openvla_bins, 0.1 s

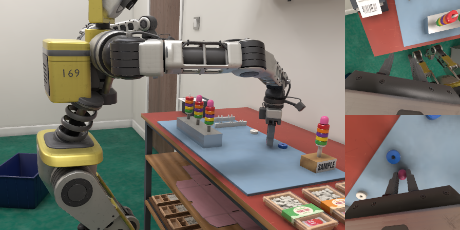R 335 89 1136, -4 97 24, -23 23 -95, 21. L -69 -168 1379, 14 96 23, -6 24 -97, 44. Base. Camera 386, 4 -97 -25

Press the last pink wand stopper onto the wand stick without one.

119 115 130 128 120 126 0 128 128 128 128 128 128 102 128 128 128
